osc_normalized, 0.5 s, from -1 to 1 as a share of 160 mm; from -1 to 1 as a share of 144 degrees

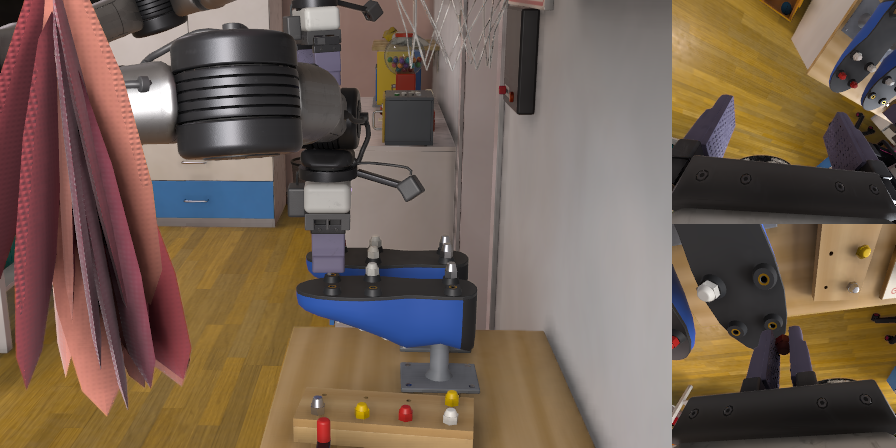R 511 -46 175, 0 0 -100, -16 -99 0, 14. L 545 297 361, 5 -3 -100, 13 -99 4, 94. Camera 375 -1044 500, 14 95 -27, 99 -15 -1

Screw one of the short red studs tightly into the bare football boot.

[0.065, 0.304, 0.004, 0.001, 0.001, 0.349, 0.99, 0.000, -0.001, 0.000, 0.000, 0.000, 0.000, -1.00]
